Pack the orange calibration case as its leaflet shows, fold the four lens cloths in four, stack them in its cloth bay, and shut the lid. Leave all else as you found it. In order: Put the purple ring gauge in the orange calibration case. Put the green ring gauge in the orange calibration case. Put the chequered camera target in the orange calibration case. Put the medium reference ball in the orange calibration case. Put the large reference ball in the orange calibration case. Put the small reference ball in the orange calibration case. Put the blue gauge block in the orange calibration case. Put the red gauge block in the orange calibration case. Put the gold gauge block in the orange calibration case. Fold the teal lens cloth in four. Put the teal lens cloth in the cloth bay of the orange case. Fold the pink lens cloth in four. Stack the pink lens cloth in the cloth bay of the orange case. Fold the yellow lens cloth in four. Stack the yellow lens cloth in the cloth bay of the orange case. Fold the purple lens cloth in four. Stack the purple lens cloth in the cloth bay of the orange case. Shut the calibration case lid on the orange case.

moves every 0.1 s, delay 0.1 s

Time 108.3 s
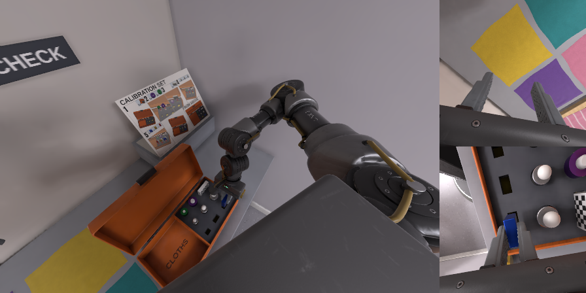C548 R505654311488598483417500556015e557565360 L373601257500600500502500400058e351520201 E470548

R500503501
R501505501
R501506501
R501506500
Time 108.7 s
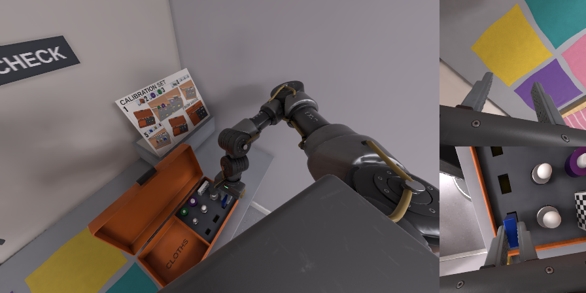C548 R506655311488598483417500556015e557566360 L373601257500600500502500400058e351520201 E470548

R500506500
R500506500
R500506500
R500505500
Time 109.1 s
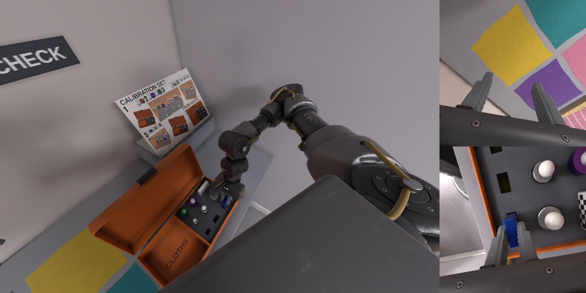C548 R506658311488598483417500556015e558568360 L373601257500600500502500400058e351520201 E470548

R500505500
R500506500
R500506500
R500506500
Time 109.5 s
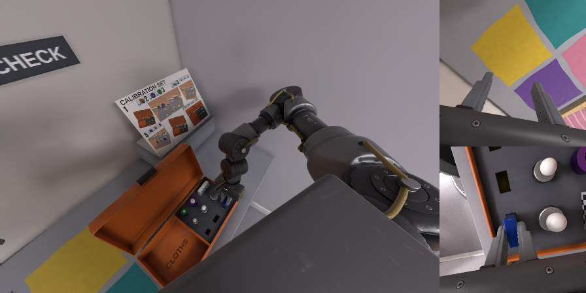C548 R505660311488598483417500556015e558570360 L373601257500600500502500400058e351520201 E470548

R500506500e500502500
R500506500e499501500
R500505500
R501505500
